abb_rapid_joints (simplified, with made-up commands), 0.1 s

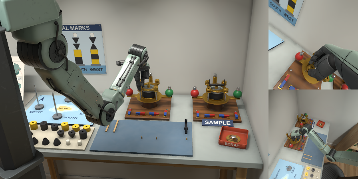R joints -9 27 94 13 -87 -19, 699 161 153, 0 0 -100, 85 52 0, 17, tips 19 36 149, 32 72 151, 8 73 150, -13 52 67. Torso joints 666. Base. Camera -397 -781 878, 66 59 -46, 64 -76 -6
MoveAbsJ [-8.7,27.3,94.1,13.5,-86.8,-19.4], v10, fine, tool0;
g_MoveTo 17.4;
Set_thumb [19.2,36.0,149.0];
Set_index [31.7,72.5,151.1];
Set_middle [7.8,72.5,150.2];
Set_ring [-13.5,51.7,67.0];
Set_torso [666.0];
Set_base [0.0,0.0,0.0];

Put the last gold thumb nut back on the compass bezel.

MoveAbsJ [-8.7,27.3,94.1,13.4,-86.9,-19.4], v10, fine, tool0;
g_MoveTo 18.3;
Set_thumb [19.3,35.5,148.8];
Set_index [31.6,72.9,150.7];
Set_middle [7.8,73.1,149.6];
Set_ring [-13.5,51.8,66.9];
Set_base [-0.1,0.0,0.0];
